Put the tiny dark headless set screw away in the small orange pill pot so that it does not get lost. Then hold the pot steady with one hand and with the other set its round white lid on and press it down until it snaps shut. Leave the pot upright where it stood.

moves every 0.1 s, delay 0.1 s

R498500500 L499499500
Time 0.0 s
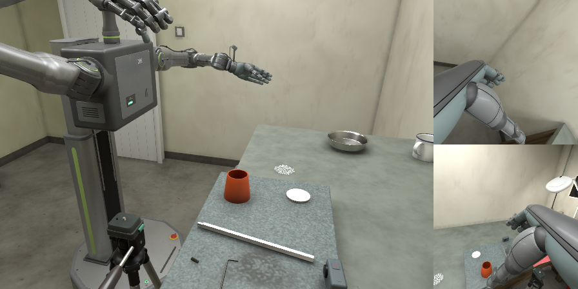C524 R465509441561579506551466421114t518487647i525624648m505625649r485625645l467623622e361508402 L562579653580533449451484414114t518513647i525376648m505376649r485375645l467377622e457567724

R498497500e501497500 L499496500
R498490500e501490500 L499489500e501492500
R498480499e500481500 L499480500e500482500
R498474500e499475501 L498474500e500476500
R498474500e501475499 L498474500e500478499
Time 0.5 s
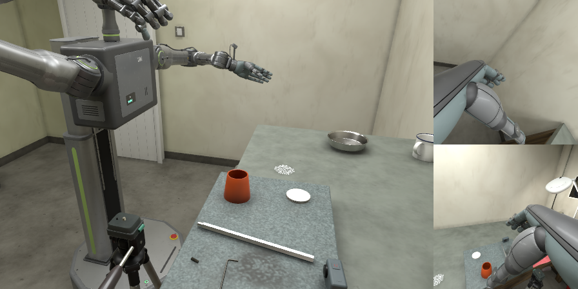C524 R465508441561579506551466421114t518487647i525624648m505625649r485625645l467623622e361505402 L562577653580533449451484414114t518513647i525376648m505376649r485375645l467377622e457564724

R499481500e502481499 L498480500e500484499
hold
hold
hold
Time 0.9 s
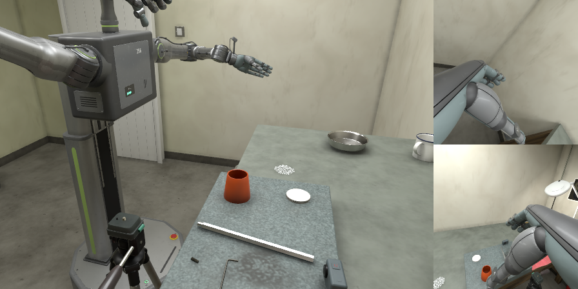C524 R465500441561579506551466421114t518487647i525624648m505625649r485625645l467623622e361498402 L562569653580533449451484414114t518513647i525376648m505376649r485375645l467377622e457557724

hold
hold
hold
Ri498500500m500485500r500494501
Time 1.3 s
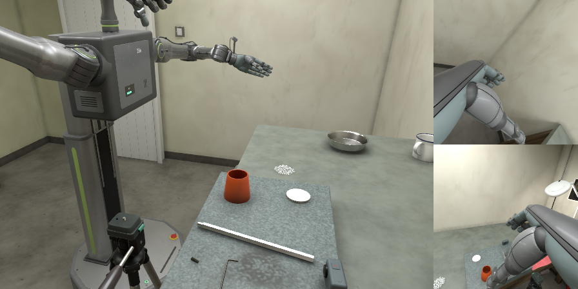C524 R465500441561579506551466421114t518487647i525624648m505625649r485625645l467623622e361498402 L562569653580533449451484414114t518513647i525376648m505376649r485375645l467377622e457557724

Ri496500500m500453488r500468498l502482507
Ri494500500m502433460r502430472l506446502
Ri495500499m503446443r503431442l508425473
Rm503474453r500458439l506444445
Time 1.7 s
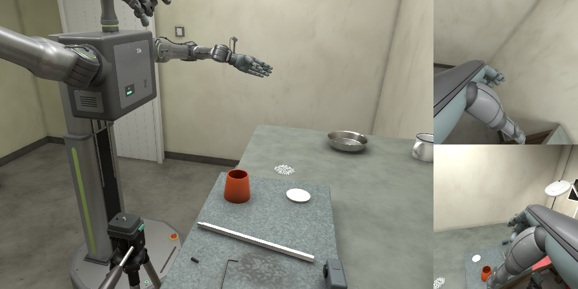C524 R465500441561579506551466421089t518487647i520624648m505565624r489572632l471586630e361498402 L562569653580533449451484414114t518513647i525376648m505376649r485375645l467377622e457557724

Rr501490460l501478450
Rm500499493r501500487l500499474
Rr500501496l501500494
R500501499499499501500t500502501i500499500l501500496
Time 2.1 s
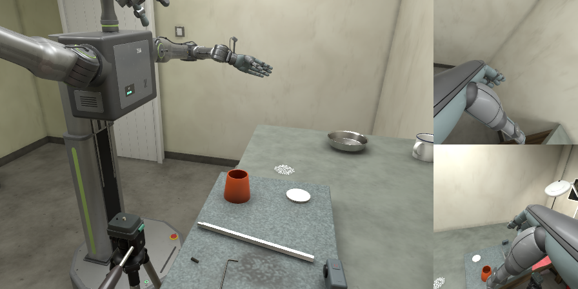C524 R465500441561579506551466421080t518487647i518619649m507552589r488548580l474546574e361498402 L562569653580533449451484414114t518513647i525376648m505376649r485375645l467377622e457557724

R504504496497498502500t500506501i500495500r500500499
R510509491495495505500t500509501i500493499
R517515485492493508500t500511501i499495499
R523520479489490510500t500509500e512509493
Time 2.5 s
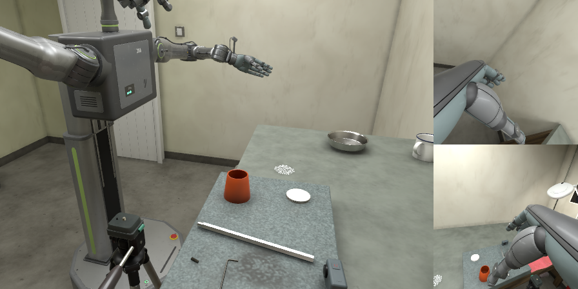C524 R467501439558581505555465424070t518493648i518610651m507552589r488548579l474546571e362498401 L562569653580533449451484414114t518513647i525376648m505376649r485375645l467377622e457557724

R526524475487488511500i500496499e509509494
R526526473486487511500t500503498i500493499e507509495
R525528472486486511500t500505499i500491496e510513493 L498498501
R524530470487485511500t500509500i500490491e507512494
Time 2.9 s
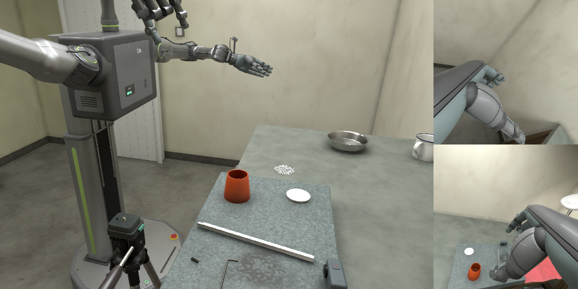C524 R476510431546589500570464439058t518502648i518603649m507552589r488548579l474546571e366502399 L562569653580533449451484414114t518513647i525376648m505376649r485375645l467377622e457557724

R523532468487485510500t500509499i500490486e507514493
R522533467487484510500t500510493i502491484e511522491
R520534466488483509500t500512485i501491489e514527488
R519536464489483509500t501511482i502491495e514531488
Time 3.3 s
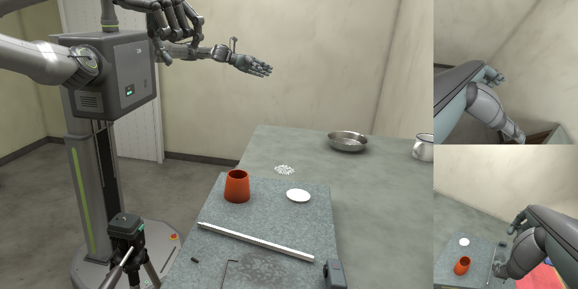C524 R484522420534594494585466459038t518514644i519589632m507552589r488548579l474546571e369507396 L562569653580533449451484414114t518513647i525376648m505376649r485375645l467377622e457557725

R517538463490482509500t501508487i501490499
R515540461490482509500t501508494i501490500
R512542460491481509500t501509498i501495500
R510544459493481509500t501508499i501496500
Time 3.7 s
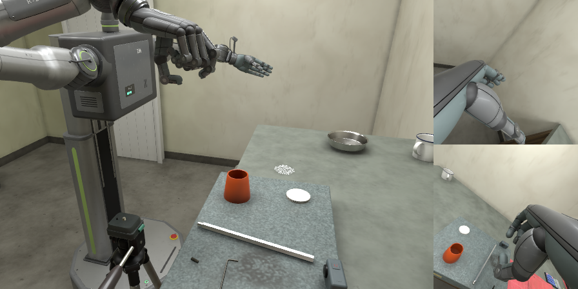C524 R490535407525596489595473482021t520526629i520578630m507552588r488548579l474546571e373518392 L562569653580533449451484414114t518513647i525376648m505376649r485375645l467377622e457556725

R508545458494480509500t501506500
R506547458496479509500t500502500
R504548457497479509500t500501500
R502549458498479508500t500503500
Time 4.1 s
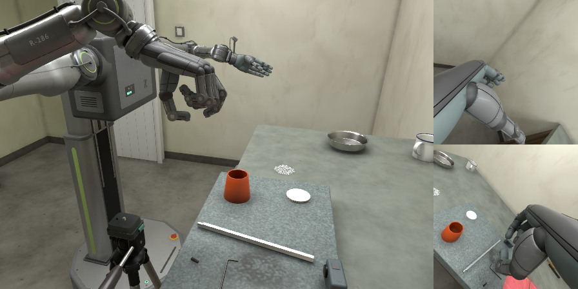C524 R492551392517598489598483507012t520533628i521576630m507552588r488548579l474546571e379533389 L562569653580533449451484414114t518513647i525376648m505376649r485375645l467377622e457556725

R500549459499479508500t500500499i500498499
R498550460500479508500t500503498i500496498m500500498r500500498l501500499
R497550462501479508500t500501500i499500500m500501500r501500500l501500500
R497550465502478508500t500501500i500499500m500501500r500501500
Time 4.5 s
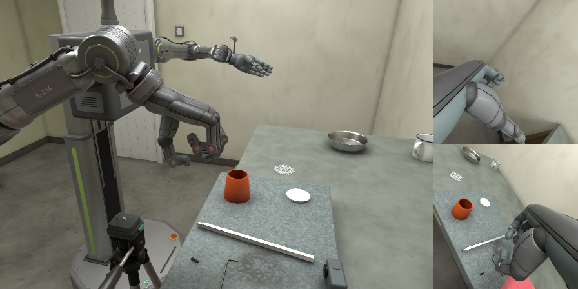C524 R492569378510599492595493531009t520535627i521573629m507552587r488548578l475546571e387549389 L562569653580533449451484414114t518513647i525376648m505376649r485375645l467377622e457556725

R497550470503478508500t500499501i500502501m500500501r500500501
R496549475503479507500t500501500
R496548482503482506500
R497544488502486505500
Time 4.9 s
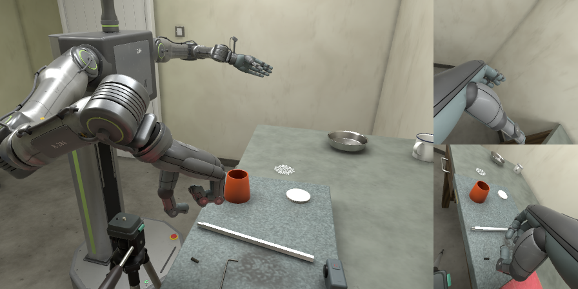C524 R491586367503600499584498554010t520536628i521575630m507552588r488548579l475546571e402561391 L562569653580533449451484414114t518513647i525376648m505376649r485375645l467377622e457556725

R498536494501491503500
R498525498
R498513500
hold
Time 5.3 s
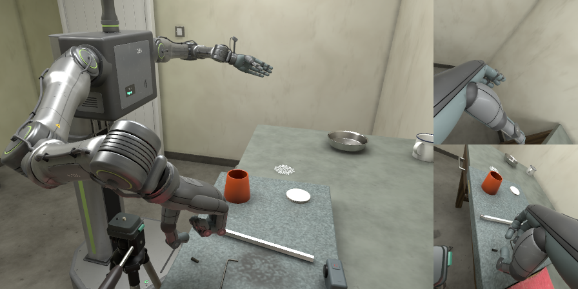C524 R491599365500600501578499562009t520536628i521575630m507552588r488548579l475546571e410567393 L562569653580533449451484414114t518513647i525376648m505376649r485375645l467377622e457556725

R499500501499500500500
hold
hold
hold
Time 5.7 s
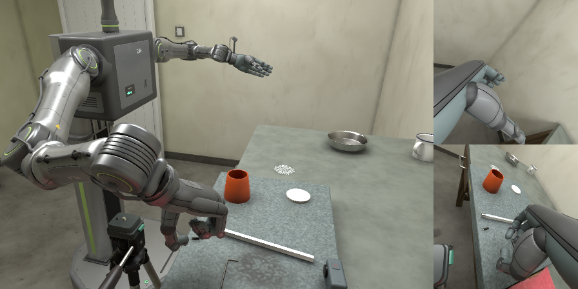C524 R491600365500600500578500562009t520537628i521575630m507552588r488548579l475546571e409568394 L562569653580533449451484414114t518513647i525376648m505376649r485375645l467377622e457556725

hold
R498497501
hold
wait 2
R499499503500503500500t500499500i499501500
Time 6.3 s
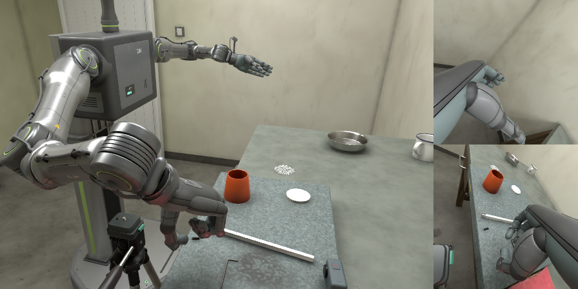C524 R490599365500600500578500562009t520537628i521575630m507552588r488548579l475546571e409567393 L562569653580533449451484414114t518513647i525376648m505376649r485375645l467377622e457556725

R499499505500507500500t500497500i499503500
R498499509500512500500
R498499512500516500500
R498499515500519500500
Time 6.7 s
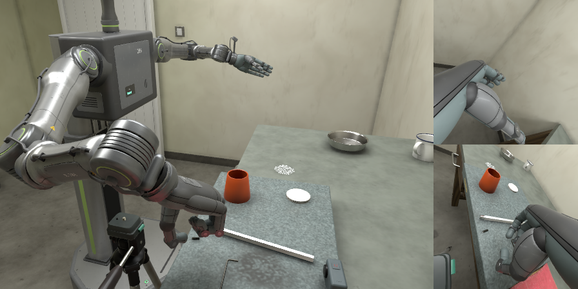C524 R491599367500600500583500555013t520534628i521578630m507552588r488548579l475546571e406568393 L562569653580533449451484414114t518513647i525376648m505376649r485375645l467377622e457556725

R499500516500520499500
R499500517500521499500
R499499517500521499500
R498499517500521499500
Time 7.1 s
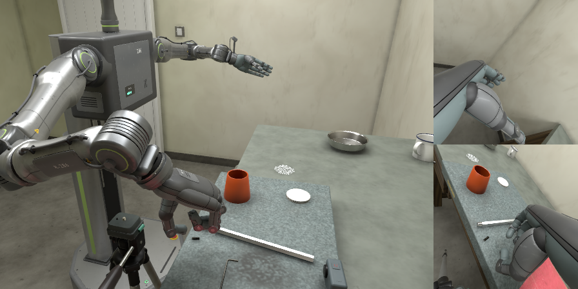C524 R490599372500600500594501533013t520534628i520578630m507552588r488548579l475546571e395569392 L562569653580533449451484414114t518513647i525376648m505376649r485375645l467377622e457556725

R498499516500521499500
R498500516501520499500
R499499514501518499500
R499499511500514500500
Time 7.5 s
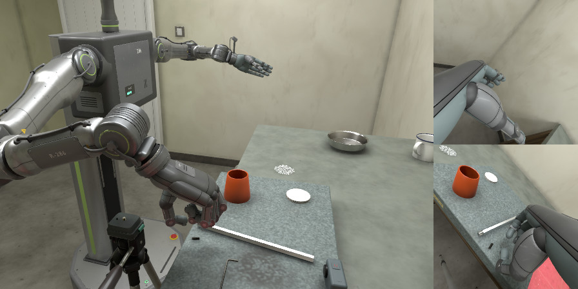C524 R490600377500600500600500509013t520534628i520578630m507552588r488548579l475546571e386568392 L562569653580533449451484414114t518513647i525376648m505376649r485375645l467377622e457556725

R499500508500510500500
R499499505500506500500
hold
R499499501
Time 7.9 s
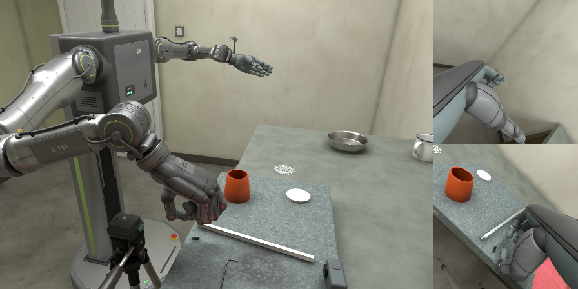C524 R490600380500600500600500498013t520534628i520578630m507552588r488548579l475546571e384567392 L562569653580533449451484414114t518513647i525376648m505376649r485375645l467377622e457556725

hold
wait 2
R499506501
R499513501
R499522501
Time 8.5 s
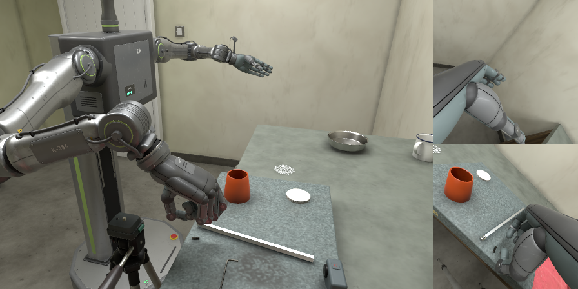C524 R490600380500600500600500497013t520534628i520578630m507552588r488548579l475546571e384567392 L562569653580533449451484414114t518513647i525376648m505376649r485375645l467377622e457556725

R499525500
R499524500
R499521500
R499517501
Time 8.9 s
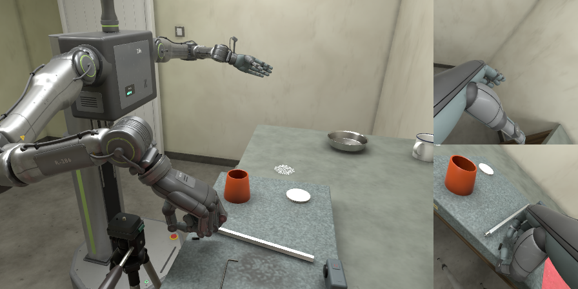C524 R490608380500600500600500497013t520534628i520578630m507552588r488548579l475546571e383573393 L562569653580533449451484414114t518513647i525376648m505376649r485375645l467377622e457556725

R499514501
R499509501
hold
hold
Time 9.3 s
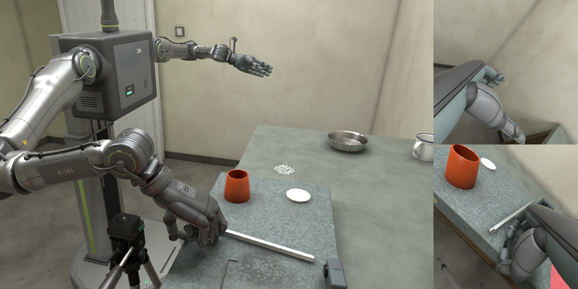C524 R491613380500600500600500497013t520534628i521577629m507552588r488548579l475546571e383577394 L562569653580533449451484414114t518513647i525376648m505376649r485375645l467377622e457556725

hold
Rt500501501
Rt500504500i500496501
L499499500
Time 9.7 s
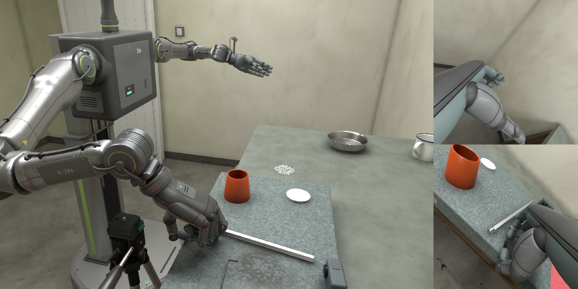C524 R491613380500600500600500497013t520534628i521578628m507552588r488548579l475546571e383577394 L562569653580533449451484414114t518513647i525376648m505376649r485375645l467377622e457557724

Rt500504500
Ri500496501
hold
Rt500502500i500496501
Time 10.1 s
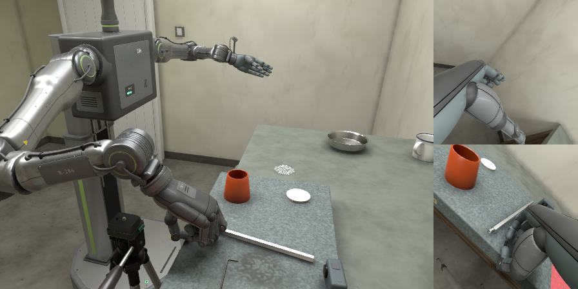C524 R491613380500600500600500497007t520538627i521574629m507552588r488548579l475546571e384577394 L562569653580533449451484414114t518513647i525376648m505376649r485375645l467377622e457557724

Ri500496501
Rt500502500
Rt500503501i500496501
Rt500500501
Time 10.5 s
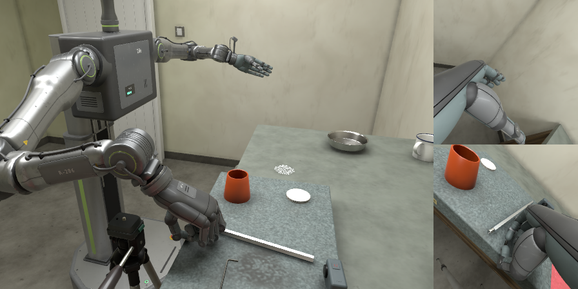C524 R491613380501600500600499497004t520539627i522571629m507552588r488548579l475546571e384577394 L562569653580533449451484414114t518513647i525376648m505376649r485375645l467377622e457557724

Rt501500500i500500501
Rt501502499i500498499m500500498r500500497l500500498
Rm500500496r500500496l500500497
Rt500503499i500497499l501500497
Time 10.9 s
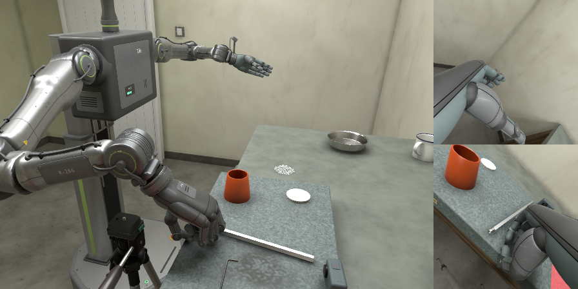C524 R491613380500600500600500497003t521540627i522570628m507552587r488548577l475546570e384577394 L562569653580533449451484414114t518513647i525376648m505376649r485375645l467377622e457557724

Rm500500496r500500496l501501497
Rm500500496l501501497
hold
Rm500500496r500501497l500500497
